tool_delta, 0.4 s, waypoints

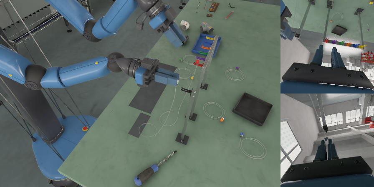R 98 433 462, 90 0 -44, 44 0 90, 11. L 130 386 614, 63 71 -31, 44 0 90, 28. Camera 766, -2 73 68, 100 3 0

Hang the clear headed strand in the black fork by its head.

R505499521501501501489 L500500500
